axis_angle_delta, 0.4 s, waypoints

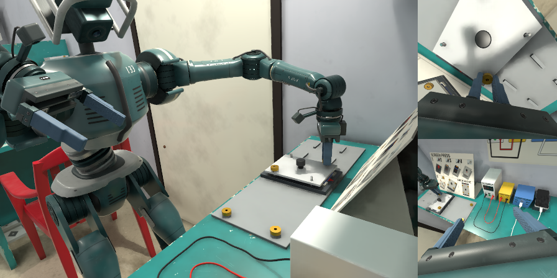R 395 -195 1112, 70 40 -59, 52 -85 4, 110. L 546 378 856, 0 0 -100, -45 89 0, 21. Base. Camera 810 -392 1234, -64 68 -35, 75 65 -10

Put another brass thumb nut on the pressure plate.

right position: 0.0 0.0 0.0
left position: 0.0 0.0 -0.1; rotation: 0.00 0.00 -1.00 23.3; gripper: 1.3
base: 0.0 0.0 0.0
